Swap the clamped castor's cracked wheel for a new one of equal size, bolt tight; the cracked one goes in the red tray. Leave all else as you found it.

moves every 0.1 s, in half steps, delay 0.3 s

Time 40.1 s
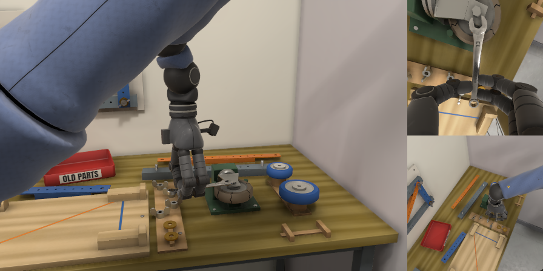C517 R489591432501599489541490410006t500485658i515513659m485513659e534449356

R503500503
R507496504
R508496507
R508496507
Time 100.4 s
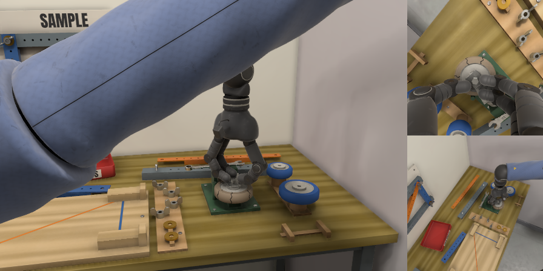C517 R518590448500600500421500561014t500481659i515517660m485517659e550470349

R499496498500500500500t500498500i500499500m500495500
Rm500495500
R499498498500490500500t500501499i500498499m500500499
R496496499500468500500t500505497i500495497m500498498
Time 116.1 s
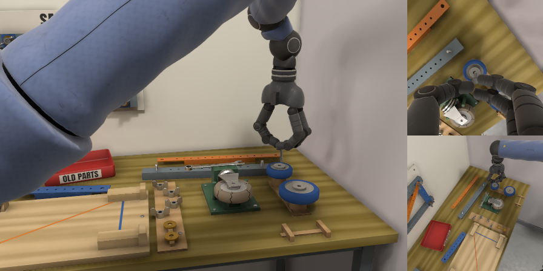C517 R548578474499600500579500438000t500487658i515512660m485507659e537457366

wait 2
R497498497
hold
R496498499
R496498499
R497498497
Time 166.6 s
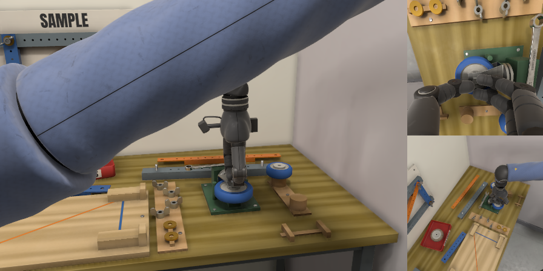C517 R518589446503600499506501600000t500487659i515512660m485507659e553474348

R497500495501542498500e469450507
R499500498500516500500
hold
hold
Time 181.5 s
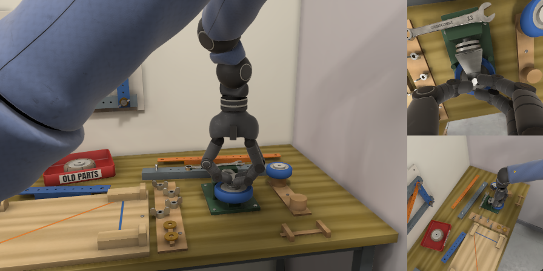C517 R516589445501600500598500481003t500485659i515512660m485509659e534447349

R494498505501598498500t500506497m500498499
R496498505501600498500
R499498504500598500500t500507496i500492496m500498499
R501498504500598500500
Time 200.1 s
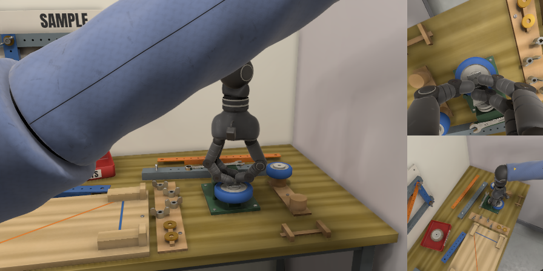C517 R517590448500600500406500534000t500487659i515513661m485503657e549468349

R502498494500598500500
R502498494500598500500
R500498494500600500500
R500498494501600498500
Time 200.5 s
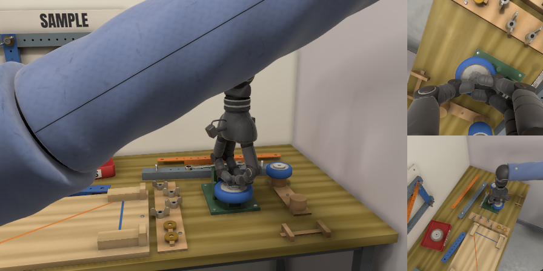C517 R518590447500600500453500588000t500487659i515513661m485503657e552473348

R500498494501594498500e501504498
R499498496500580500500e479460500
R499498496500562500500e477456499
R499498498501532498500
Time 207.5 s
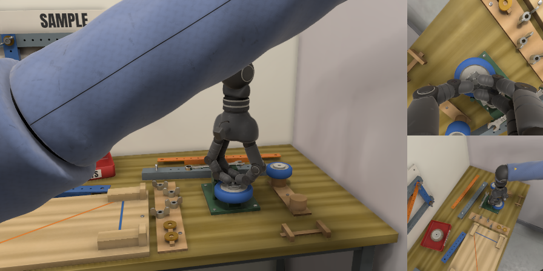C517 R517590448499600500425499566003t500486659i515513660m485508659e550469348

R506500495501596498500t500505497i500493497m500497499
R507500496501586498500t500506497i500493497e492486500
R507498496500570500500t500504498i500495498e484472499
R507498496498542499500t500502500i500498499m500502501
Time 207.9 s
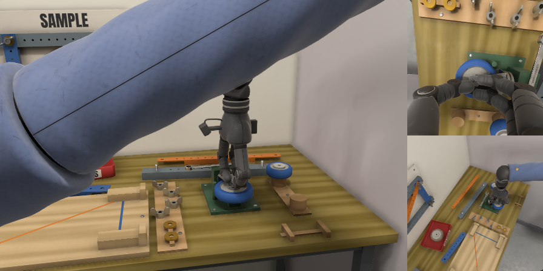C517 R517590446500600500488500599000t500487658i515512660m485506658e553474347

hold
hold
Rm500501501
Rt500499500i500501499m500503501
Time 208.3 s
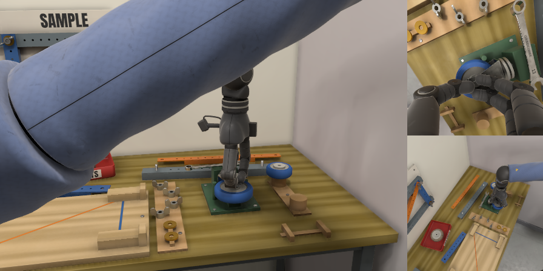C517 R517590446499600500529500596000t500488657i515509660m485505658e551471346

Rt500494501i500507500m500509501
Rt500491502i500511500m500513501
Rt500492501i500512501m500511501
Rt500494502i500509502
Rt500495501i500506501
Ri500505501
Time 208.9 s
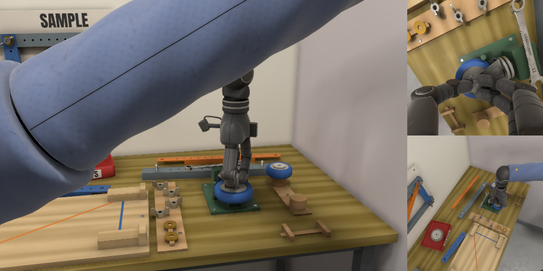C517 R518590446500600500530500595009t500483658i515514659m485514659e551471346

R498498499t500499500
Rt500501500i500502502
hold
R499490498
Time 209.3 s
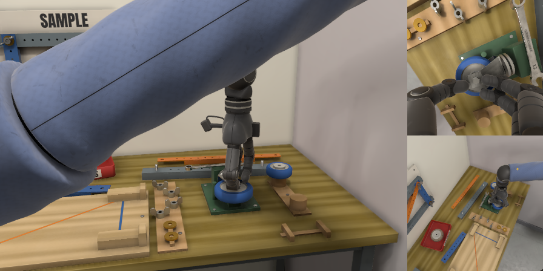C517 R518590445500600500530500595022t500477659i515522659m485520660e552471346

R499480498i500501502
R496474501500492500500i500499500
R495472503500480500500i500498499
R491478508500460500500i500497499
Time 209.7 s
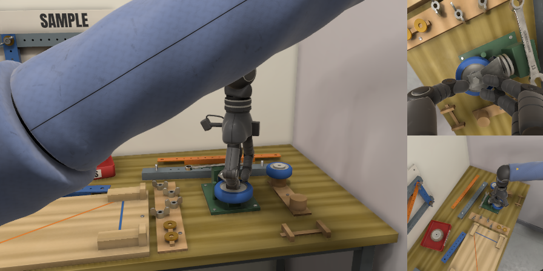C517 R518589446500600500530500596022t500477659i515523661m485520660e551471346

R488484511502442501500
R483492516502424501500e488484519
R480494519502410501500e484480524
R477496520502402501500e483482528
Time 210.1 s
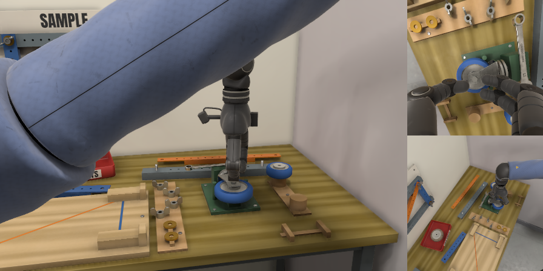C517 R517585447500600500508500600021t500477659i515521660m485520660e550468346

R477498520502400501500e483484528
R479496521501400502500e481484528
R479496521501400502500e478482531
R479496521501398502500
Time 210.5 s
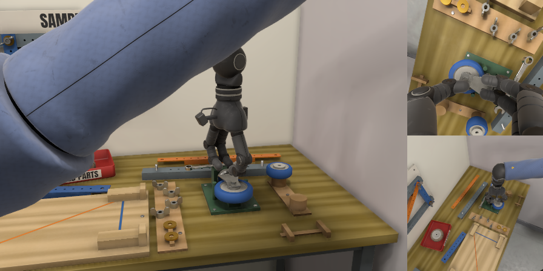C517 R513584452500600501444499583021t500477659i515520660m485520660e546463351

R479496521501400502500
R478496523501398502500
R476496522501398502500e468474536
R477498520499400502500
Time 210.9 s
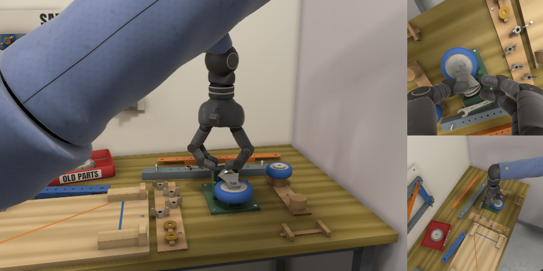C517 R508584457498600500403498523021t500477659i515520660m485520660e541458357

R479496521499400502500
R478496523501400502500
R479496521501398502500e460472536
R480496519501404502500
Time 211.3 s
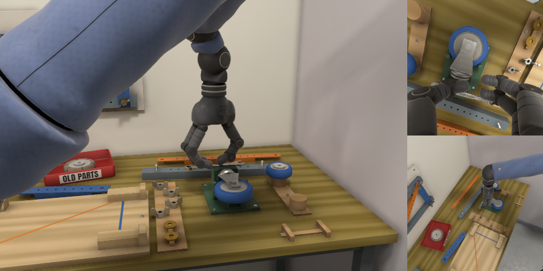C517 R504584462498600498413497450021t500477659i515520660m485520660e533451364

R480496519500414500500e486500531
R483496514500430500500e501514525
R488498511499444502500
R491498508499456502500
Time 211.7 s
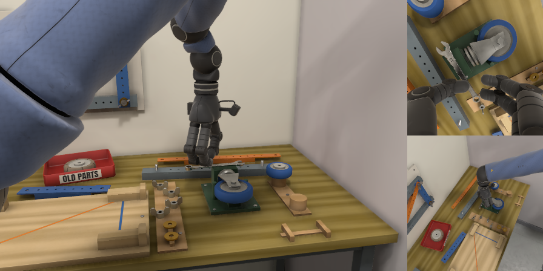C517 R499584467499600497468497405020t500477659i515520660m485520660e524445372

R492498506502468501500
R493502502502478501500
R496504501500484500500
R498506499500490500500
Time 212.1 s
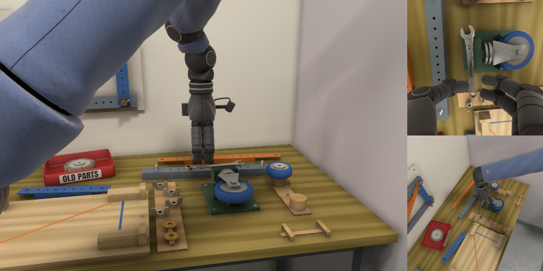C517 R497584469500600496508496400020t500477659i515520660m485520660e522445376

R498504499
hold
R499498498
hold
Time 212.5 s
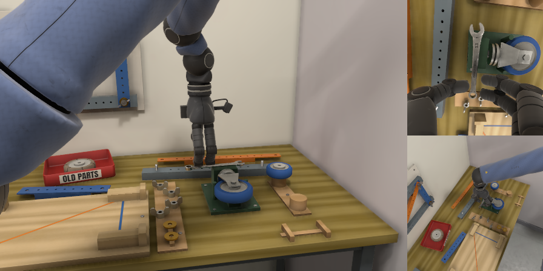C517 R496586470501600496518496402020t500477659i515520660m485520660e520444377

hold
R499496498500498500500
hold
hold
R498504499
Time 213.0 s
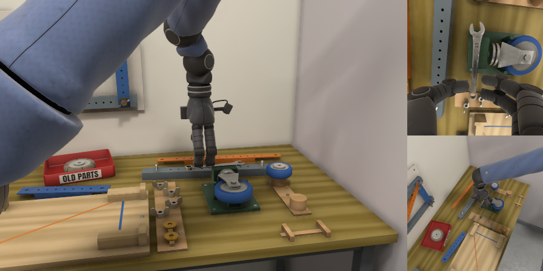C517 R496586470500600497518497402020t500477659i515520660m485520660e521444378

R498512499
R498514499
R499512498
R499510498
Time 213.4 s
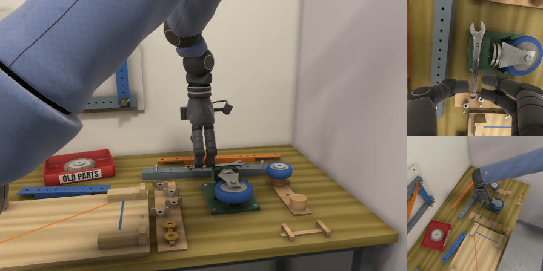C517 R496587470500600496519496402020t500477659i515520660m485520660e521445378

R499508498
R499506498
R499504498
hold
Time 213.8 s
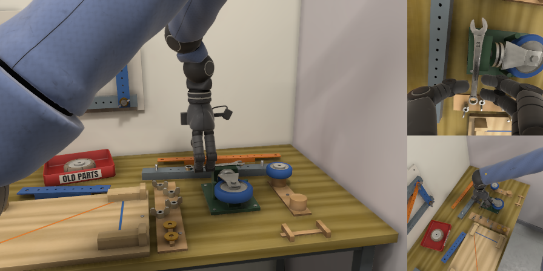C517 R496591470500600496519496402020t500477659i515520660m485520660e521446380

hold
hold
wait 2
R499496498501500498500t500505500i500495500m500495500
hold
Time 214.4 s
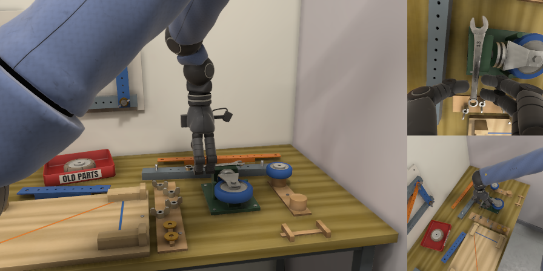C517 R496592470500600496519496402020t500477659i515520660m485520660e522447380

Ri500495500m500495500
Rt500504500i500495500m500495500
Ri500495500m500495500
Rt500499500i500499500m500498500
Rt500505496i500495497m500496497
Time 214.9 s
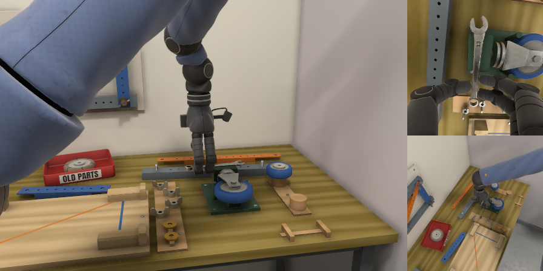C517 R496592470501600497519496402012t500482659i515516660m485516660e522447380

Rt500512492i500490494m500491494
Rt500517489i500486492m500487492
hold
Rt500516491i500486493m500487494
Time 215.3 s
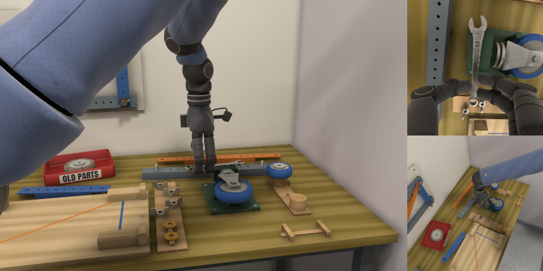C517 R496592470501600497519496402009t500482659i515514661m485513660e521447380

R499490498
R499484498m500487493
R499476498i500486492
R497472495
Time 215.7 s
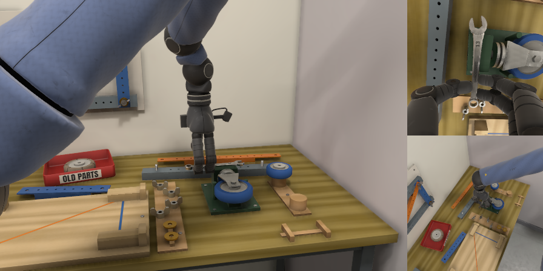C517 R496592470501600497519496402006t500484657i515513660m485512659e522447380

R496478484500496500500
R495486469499494502500
R490492451499492502500e540522464
R486496435499488502500e552530453
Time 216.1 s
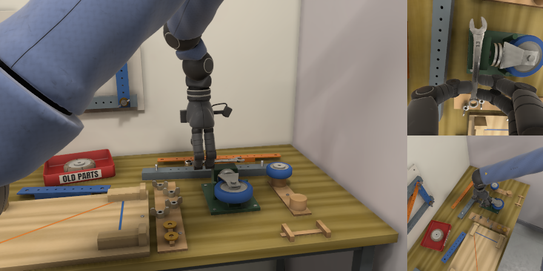C517 R496588470501600497519497402006t500485658i515513660m485512659e521445378

R483498418499484504500
R481496404497482503500
R479496404497482503500
R483496413497484503500
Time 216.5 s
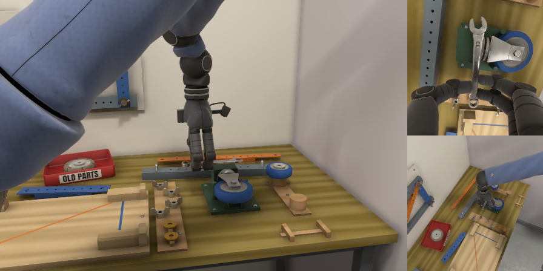C517 R494587461500600497525497403006t500485658i515513660m485512659e527447370

R485498426496486505500
R488498442497490503500
R491498455498492501500
R493498467498494501500
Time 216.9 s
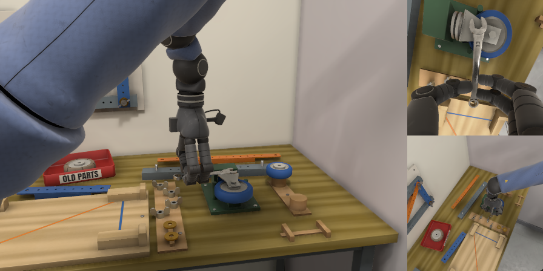C517 R491587442498600496538497407006t500485658i515513660m485512659e532447355

R495502475498496501500
R496506484
R497506491
R497506495500498500500
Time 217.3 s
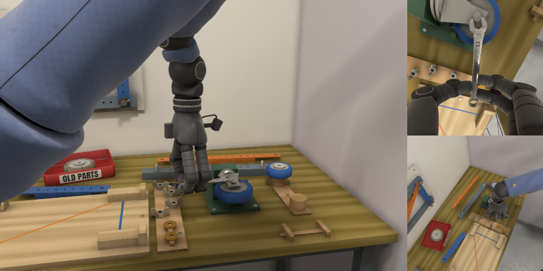C517 R489587432496600495544497410006t500485658i515513660m485512659e533446348

hold
hold
Ri500485491
hold
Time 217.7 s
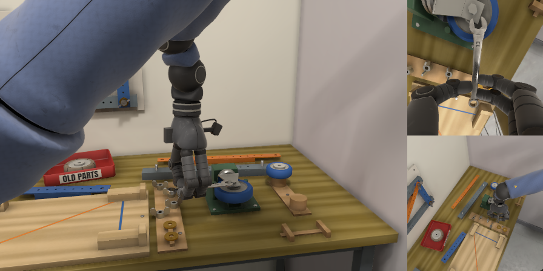C517 R489589429496600494545496411006t500485658i515513660m485512659e534447348

hold
R501498504497504495500
R501500511495504490500
R501504511
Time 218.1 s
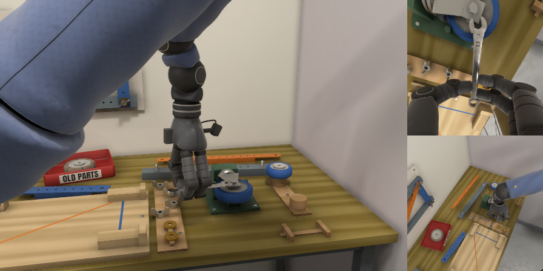C517 R489589429496600494545496411006t500485658i515513660m485512659e534447348

R503504505499502496500
R504504501
R502504501
R500502500e503504505
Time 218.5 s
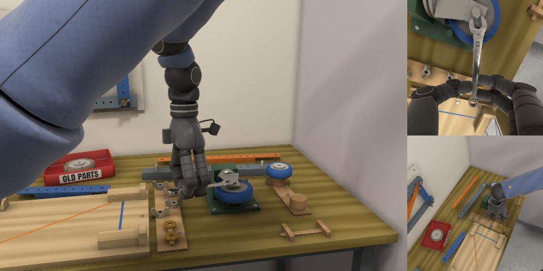C517 R489590432500600491543492410006t500485658i515513660m485512659e531446354

Re504502501
hold
hold
hold
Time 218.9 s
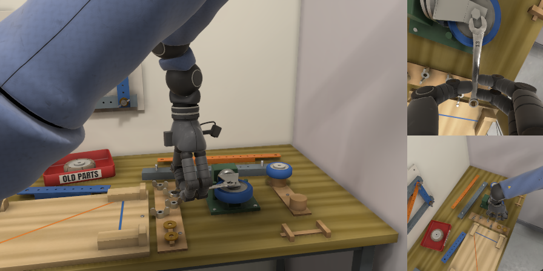C517 R490591432501600491542492410006t500485658i515513660m485512659e531446355

R501498498
R502498499
R504496501
R505496504
R505496504
R505498504
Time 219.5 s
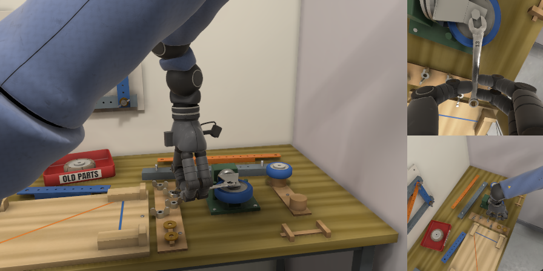C517 R490591432501600491543492410006t500485658i515513660m485512659e531446355

R507496504
R507496504
Rt500515492m500486493
hold
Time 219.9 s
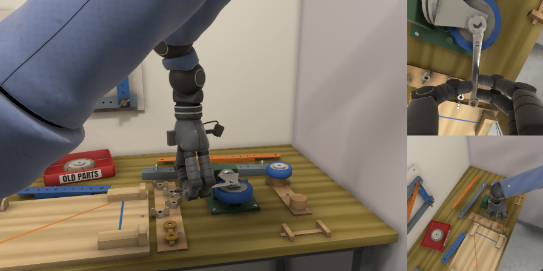C517 R492591433501600491543492410006t500485658i515513660m485512659e531446356

hold
R498498508502508501500
R493498515502518501500
R494496519500522500500
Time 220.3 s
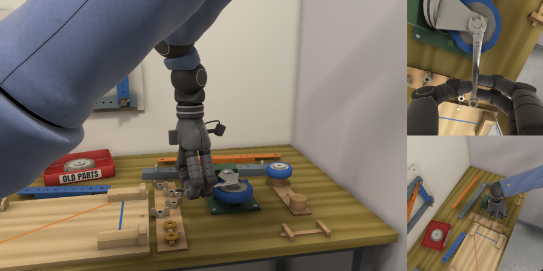C517 R492591434501600491543492410006t500484658i515513660m485512659e531446356

R494496519500522500500
R494496519500524500500e501508517
R496496520500524500500
R495496522500522500500
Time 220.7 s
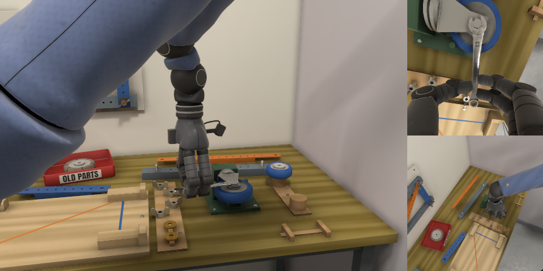C517 R491591437500600492533492406006t500484658i515513660m485512660e532448358

R498496520500522500500
R498496520500522500500
R498496520502522499500
R500496521502522499500
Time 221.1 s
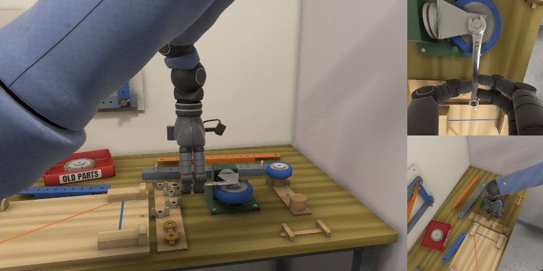C517 R490591441498600491517492402006t500485658i515513660m485513660e532449361

R500496519500522500500
R502496513500514500500
hold
R501496504m500484490
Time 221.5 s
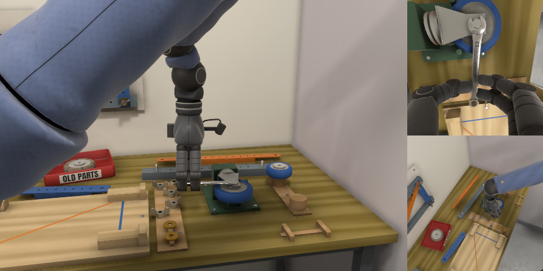C517 R489591445497600492502493400006t500485658i515513660m485513660e533451363

R501496504
R501496504500502500500
R501496509500506500500
R501496511500508500500
